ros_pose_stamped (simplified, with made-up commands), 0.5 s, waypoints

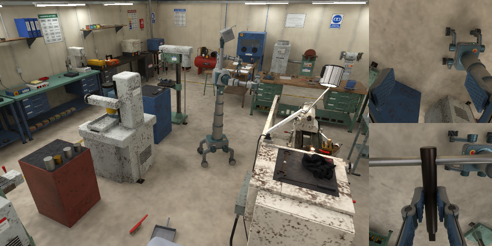R 470 -123 325, 0 0 -100, -100 -7 0, 18. L 400 430 422, 0 0 -100, 0 -100 0, 96. Base. Camera -859 -3090 1443, 10 88 -46, 99 -11 0
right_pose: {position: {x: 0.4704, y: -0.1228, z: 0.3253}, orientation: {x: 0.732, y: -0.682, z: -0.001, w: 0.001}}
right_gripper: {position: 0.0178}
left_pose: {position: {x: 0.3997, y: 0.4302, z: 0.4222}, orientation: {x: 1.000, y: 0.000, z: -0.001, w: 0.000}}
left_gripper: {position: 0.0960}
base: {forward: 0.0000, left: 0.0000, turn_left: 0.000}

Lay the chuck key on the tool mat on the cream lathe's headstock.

right_pose: {position: {x: 0.4707, y: -0.1226, z: 0.3261}, orientation: {x: 0.732, y: -0.682, z: 0.000, w: 0.002}}
right_gripper: {position: 0.0000}
left_pose: {position: {x: 0.3999, y: 0.4304, z: 0.4221}, orientation: {x: 1.000, y: 0.000, z: -0.001, w: 0.001}}
base: {forward: -0.0611, left: -0.0781, turn_left: -0.019}
